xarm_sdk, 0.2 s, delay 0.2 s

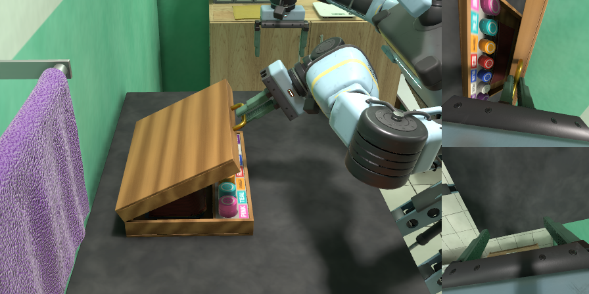R 432 -270 174, 1 0 -100, 100 -1 1, 110. L 551 111 184, 83 1 -56, 56 0 83, 10. Base. Camera 623 1040 680, -2 -85 -53, -100 2 0
right.set_servo_cartesian([431.6, -269.8, 174.1, 179.6, 0.0, 89.6])
right.set_gripper_position(850)
left.set_servo_cartesian([551.3, 111.2, 183.9, 124.1, -0.2, 90.7])
left.set_gripper_position(76)
base.move(0.0, 0.0, 0.0)

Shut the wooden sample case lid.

right.set_servo_cartesian([431.9, -270.0, 174.0, 179.6, 0.0, 89.6])
left.set_servo_cartesian([532.5, 110.4, 139.5, 125.8, -0.2, 90.7])
left.set_gripper_position(63)
